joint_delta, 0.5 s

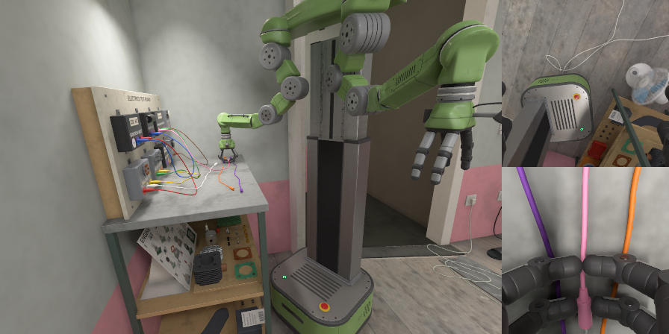R joints 73 -34 71 54 36 -111 -7, 179 -529 849, 0 -1 -100, 87 -50 1, 0, tips 18 -9 132, 18 6 132, -18 11 131, -18 -14 131. L joints 61 -44 93 67 114 155 -135, 239 479 1019, 0 -1 -100, 99 -14 0, 126, tips 18 74 147, 18 -74 147, -18 -74 147, -18 74 147. Torso joints 793. Base. Camera 876 598 1199, -58 -76 -28, -78 62 -7

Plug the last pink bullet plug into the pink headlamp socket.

R500502496498498504498501t500520484i500472475m500471479r500529478 L500499501500499501500500 B500500500
